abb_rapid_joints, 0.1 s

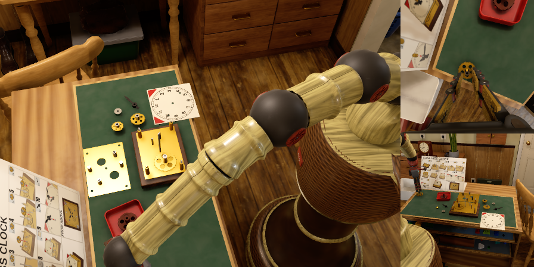R joints -33 58 17 51 0 54 -97, 687 426 81, 0 -1 -100, -76 -65 0, 25. Torso joints 385. Base. Camera 556 718 1220, -3 -57 -82, -100 1 3
MoveAbsJ [-33.0,58.0,16.7,51.3,-0.3,53.7,-97.4], vmax, fine, tool0;
g_MoveTo 25.4;
Set_torso [385.4];
Set_base [0.0,0.0,0.0];

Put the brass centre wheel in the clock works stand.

MoveAbsJ [-33.0,58.3,16.7,51.0,-0.2,53.7,-97.5], vmax, fine, tool0;
Set_base [0.0,-0.1,0.0];
